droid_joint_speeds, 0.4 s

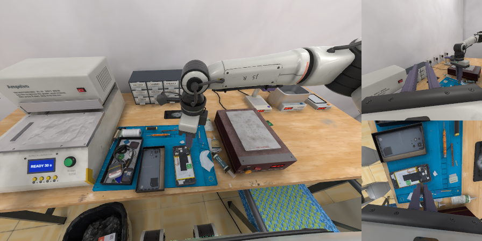R joints 103 24 -101 106 -80 81 9, 407 -62 92, 0 0 -100, 94 -33 0, 9. L joints 57 129 -70 126 29 47 -114, 377 344 355, 73 -68 1, -68 -73 0, 24. Torso joints 259. Base. Head -5 46. Camera 150 -7 479, 70 -6 -72, -9 -100 0

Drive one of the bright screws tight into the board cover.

[0.09, -0.02, -0.11, 0.02, 0.05, -0.11, 2.22, 1.00, 0.00, 0.00, -0.01, 0.00, 0.00, 0.00, -0.01, 0.81, 0.004, 0.000, 0.000, 0.000, 0.00, 0.00]
